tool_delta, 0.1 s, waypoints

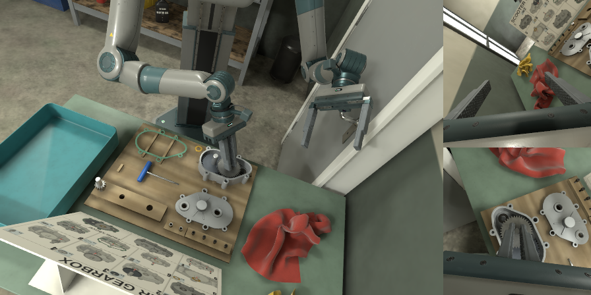R 153 691 451, 30 89 -35, -76 0 -65, 13. L 375 489 413, -28 36 -89, -57 68 46, 128. Base. Camera 757, 14 79 59, 98 -18 0

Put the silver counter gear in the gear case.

R500500499500500500517 L500500500500500500500 B500500500
